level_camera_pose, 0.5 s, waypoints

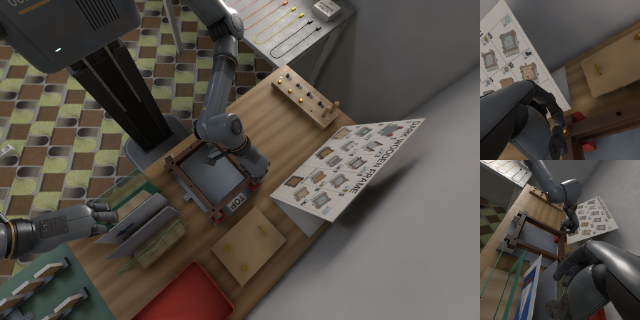R -309 559 46, 1 100 1, 92 -1 39, 31, tips 17 23 123, 26 70 125, 6 70 124, -13 40 67. L 67 724 208, 1 100 -1, -86 1 52, 0, tips 17 -40 107, 24 -51 109, 6 -44 73, -13 -40 65. Base. Camera 805, 4 94 34, 100 -4 0
R423640262501600501592499539031t500500500i500500500m500500500r500500500 L517681302501600499414501552000t500500500i500500500m500500500r500500500 B500500500

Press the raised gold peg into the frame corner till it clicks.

R423640261501600501592499539030t500501500i500501500 L517686302500600500414500551000t502488494i499512492m500500494r500499494
